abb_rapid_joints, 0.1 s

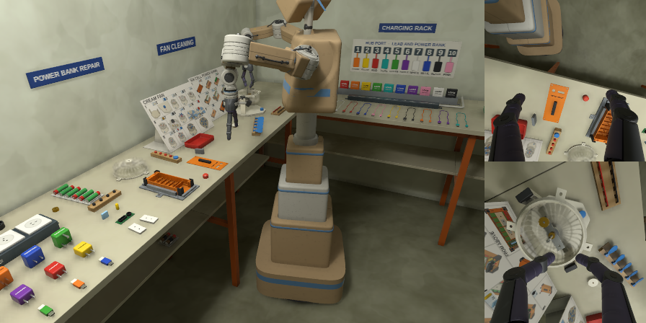R joints 113 60 -122 79 -79 13 -32, 387 -517 1042, 0 -1 -100, -75 66 -1, 32, tips 0 -25 146, 0 24 147. L joints 114 43 -116 128 -72 8 82, 314 277 1049, 1 0 -100, 0 100 0, 126, tips 0 75 146, 0 -74 147. Torso joints 614. Base. Camera -4 1596 1587, 19 -87 -46, -98 -19 -4
T_ROB_R: MoveAbsJ [112.6,60.1,-122.3,78.7,-79.3,12.6,-32.0], vmax, fine, tool0;
T_ROB_R: g_MoveTo 32.5;
T_ROB_R: Set_thumb [0.0,-24.6,145.8];
T_ROB_R: Set_index [0.0,24.5,146.6];
T_ROB_L: MoveAbsJ [114.3,42.8,-115.8,127.7,-72.1,8.0,82.2], vmax, fine, tool0;
T_ROB_L: g_MoveTo 126.1;
T_ROB_L: Set_thumb [0.0,74.6,146.0];
T_ROB_L: Set_index [0.0,-74.0,146.6];
Set_torso [613.9];
Set_base [0.0,0.0,0.0];

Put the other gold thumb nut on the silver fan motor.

T_ROB_R: MoveAbsJ [109.9,59.8,-120.9,83.3,-77.5,11.2,-18.2], vmax, fine, tool0;
T_ROB_R: g_MoveTo 32.7;
T_ROB_R: Set_thumb [0.0,-24.1,145.8];
T_ROB_R: Set_index [0.0,25.0,146.5];
Set_base [0.0,-0.1,0.0];
